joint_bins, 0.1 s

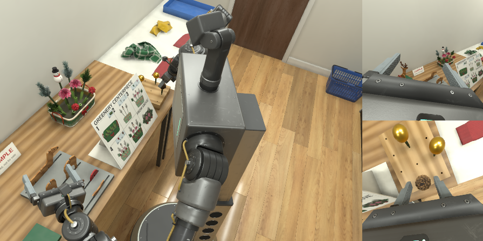R joints 80 117 -142 115 -5 -24 -79, 137 -640 136, 33 -23 -91, -57 -82 0, 56. L joints 22 47 8 127 -56 5 -121, 512 246 513, 57 -82 -7, -79 -53 -30, 110. Torso joints 927. Base. Camera 262 736 1295, -13 -68 -72, -99 5 14

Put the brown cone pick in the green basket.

151 141 126 125 110 125 117 130 126 128 129 129 128 128 127 255 130 128 128 128
